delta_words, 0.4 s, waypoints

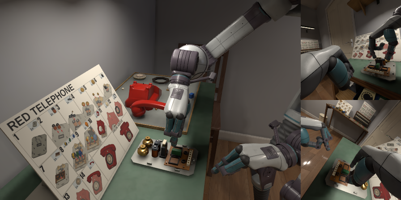R 90 425 588, -1 100 -7, -39 -6 -92, 20, tips 21 30 154, 22 86 155, 9 54 92. L 198 458 469, -70 70 14, 66 57 50, 0, tips 29 -54 100, 26 -59 153, 8 -54 93. Base. Camera 503, 0 44 90, 100 -1 0

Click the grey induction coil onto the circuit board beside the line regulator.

R left 5 up 59 away 153 tipaway 0 open 1t500499500i500501500m500500501 L away 1 tipaway 0t500498500i499499500m500500500 B500500500
